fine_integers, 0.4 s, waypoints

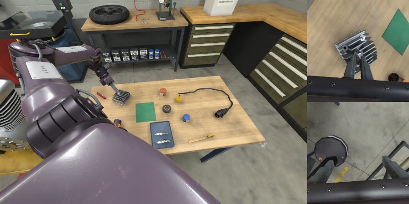R 300 -464 287, 0 0 -100, 0 -100 0, 110. L 327 609 80, 16 -40 -90, -17 -91 37, 11. Base. Head 43 53. Camera 107 51 658, 44 42 -80, 69 -73 0
29951,-46365,28716,-31408,-11,36,11000,32651,60878,7997,27262,-1959,2654,1087,0,0,0,7549,9194

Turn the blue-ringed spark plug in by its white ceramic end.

29943,-46342,28728,-31408,-10,20,11000,32596,60966,7889,24782,-13553,4748,0,16,-12,0,7484,9188
